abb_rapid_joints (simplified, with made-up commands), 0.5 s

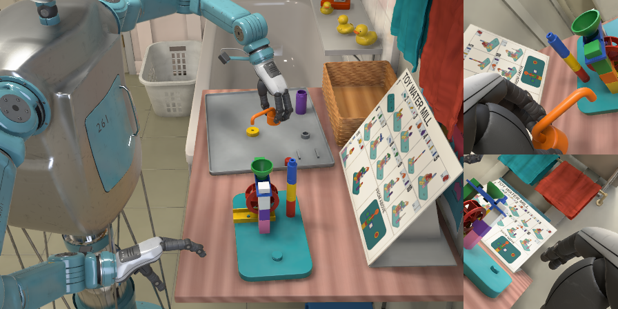R joints 46 73 -118 130 -79 -59 125, 310 -205 98, 60 30 -74, 66 34 67, 96, tips 15 -12 123, 21 106 124, 4 106 125. L joints 70 70 -74 116 77 -50 5, 447 254 187, 0 0 -100, -74 67 0, 26, tips 15 -26 124, 21 -67 125, 4 -68 125. Torso joints 397. Base. Camera 578 -925 930, -16 79 -59, 98 18 -4
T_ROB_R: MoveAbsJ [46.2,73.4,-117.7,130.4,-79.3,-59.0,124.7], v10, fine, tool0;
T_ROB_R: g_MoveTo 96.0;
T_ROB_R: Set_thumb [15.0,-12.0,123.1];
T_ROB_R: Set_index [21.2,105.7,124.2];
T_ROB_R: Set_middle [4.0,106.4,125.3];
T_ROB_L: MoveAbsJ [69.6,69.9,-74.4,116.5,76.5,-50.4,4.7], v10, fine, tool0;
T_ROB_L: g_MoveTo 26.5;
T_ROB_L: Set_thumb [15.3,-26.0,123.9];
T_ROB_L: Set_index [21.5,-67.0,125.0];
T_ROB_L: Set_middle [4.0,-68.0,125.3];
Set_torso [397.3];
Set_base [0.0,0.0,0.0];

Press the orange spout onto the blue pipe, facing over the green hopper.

T_ROB_R: MoveAbsJ [46.3,73.6,-117.7,130.5,-79.4,-58.9,124.7], v10, fine, tool0;
T_ROB_R: Set_index [21.2,105.6,124.3];
T_ROB_R: Set_middle [4.0,106.3,125.3];
T_ROB_L: MoveAbsJ [77.0,42.9,-72.3,98.4,88.1,-61.5,-16.1], v300, fine, tool0;
T_ROB_L: g_MoveTo 11.9;
T_ROB_L: Set_thumb [18.1,-50.9,115.1];
T_ROB_L: Set_index [20.3,-50.7,119.9];
T_ROB_L: Set_middle [4.7,-59.0,122.1];
Set_base [0.1,0.0,0.0];
